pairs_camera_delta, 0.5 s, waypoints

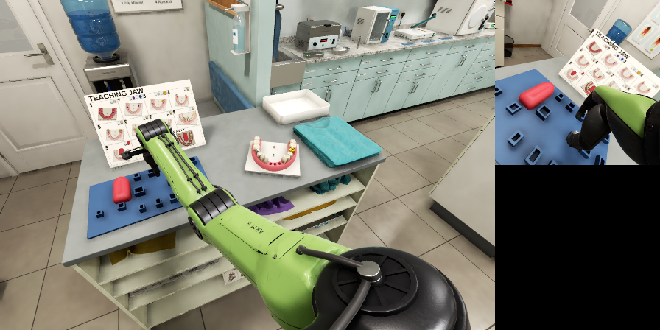R -319 14 779, -1 75 66, -57 -55 61, 20, tips 15 23 124, 15 71 125, 6 44 74, -10 40 66. Base. Head -42 42. Camera 662, 0 -74 -67

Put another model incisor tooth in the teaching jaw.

position x=+5 y=-2 z=-2 rotation rx=-0.1 ry=-0.3 rz=+0.4 grip=-1 thumb thumb_x=-1 thumb_y=-1 thumb_z=+0 index index_x=+0 index_y=+0 index_z=+0 middle middle_x=+0 middle_y=+0 middle_z=+0 ring ring_x=+0 ring_y=+0 ring_z=+0 | base forward=-45 left=+4 turn_left=-9.8
